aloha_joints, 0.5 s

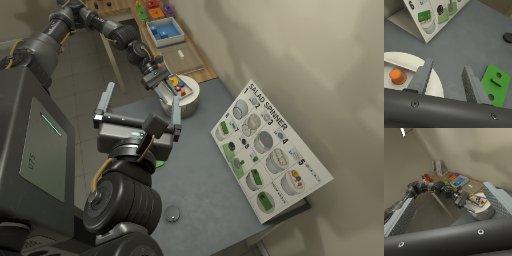R joints 89 48 -43 142 -42 -5 -37, 387 -53 519, 27 96 -7, 91 -28 -31, 110. L joints 92 75 -107 125 -25 5 -104, 479 268 172, 39 -70 -59, -87 -48 0, 49. Torso joints 777. Camera 395 -358 818, 16 56 -81, 96 -29 -2
[1.601, 1.315, -1.862, 2.177, -0.440, 0.088, -1.819, 0.44, 1.551, 0.831, -0.742, 2.482, -0.736, -0.094, -0.640, 1.00, 0.777]

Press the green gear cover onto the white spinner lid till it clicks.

[1.495, 1.212, -2.004, 2.328, -0.358, 0.003, -2.040, 1.00, 1.561, 0.829, -0.741, 2.477, -0.740, -0.090, -0.632, 1.00, 0.774]
